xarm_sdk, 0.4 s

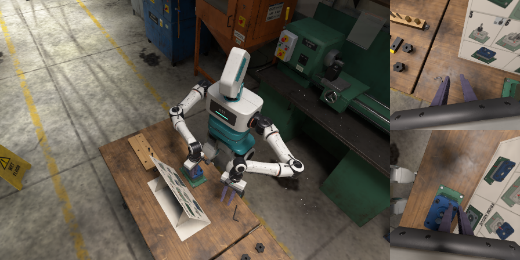R 479 84 972, 0 0 -100, 100 7 0, 16. L 488 341 999, 33 8 -94, 22 -98 0, 32. Base. Camera 1111 630 2310, -50 -44 -75, -69 72 4
right.set_servo_cartesian([479.2, 83.8, 971.9, 179.8, 0.2, 93.9])
right.set_gripper_position(108)
left.set_servo_cartesian([487.7, 341.2, 999.2, -179.8, -19.8, 12.7])
left.set_gripper_position(212)
base.move(0.0, 0.0, 0.0)

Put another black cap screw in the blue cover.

right.set_servo_cartesian([478.1, 83.0, 985.9, 179.8, 0.2, 93.8])
left.set_servo_cartesian([487.5, 341.2, 999.5, -179.8, -19.8, 12.7])
base.move(0.1, 0.0, 0.0)
